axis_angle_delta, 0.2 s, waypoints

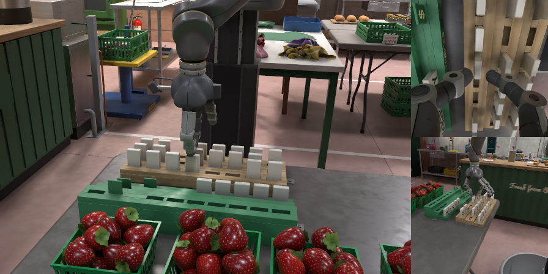R 544 9 107, -3 0 -100, -100 -3 3, 18, tips 0 -22 176, 30 124 157, 0 20 178, -30 124 157. Base. Camera 1423 217 500, -91 -18 -38, -20 98 2

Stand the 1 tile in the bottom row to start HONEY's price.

position: 0.0 0.0 -0.3; gripper: 1.9; thumb: 0.0 0.0 0.0; index: 0.0 0.0 0.0; middle: 0.0 0.0 0.0; ring: 0.0 0.0 0.0
base: 0.0 0.0 0.0
